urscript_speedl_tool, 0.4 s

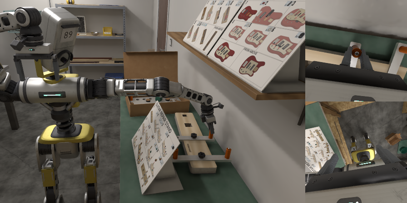R -407 271 762, 0 100 0, -99 0 -14, 110. L 371 680 1082, 31 95 1, 5 0 -100, 24. Base. Camera 783, 2 42 91, 100 -4 0

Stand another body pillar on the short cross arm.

speedl(in_tool([0.000, 0.000, 0.000, 0.00, 0.00, 0.00]), a=5) # right
rq_move(0) # right
speedl(in_tool([0.000, -0.004, 0.002, 0.00, 0.00, 0.00]), a=5) # left
rq_move(255) # left
set_base([0.000, 0.000, 0.000])
